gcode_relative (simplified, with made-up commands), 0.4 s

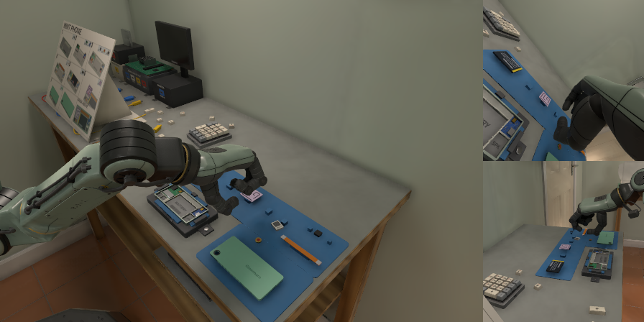R 416 -393 58, 25 -29 -93, 95 -11 29, 7, tips 22 37 129, 24 73 131, 8 52 89, -14 48 80. Camera 40 -660 461, 67 48 -56, 58 -82 -2

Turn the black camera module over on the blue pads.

G91 G1 X24.5 Y-78.3 Z-1.9 A4.4 B-0.1 C-1.5 S6.7
M100 (thumb) 0.1 -2.3 0.1
M100 (index) -1.0 0.2 0.0
M100 (middle) 0.0 -0.3 1.3
M100 (ring) 0.0 0.0 0.8
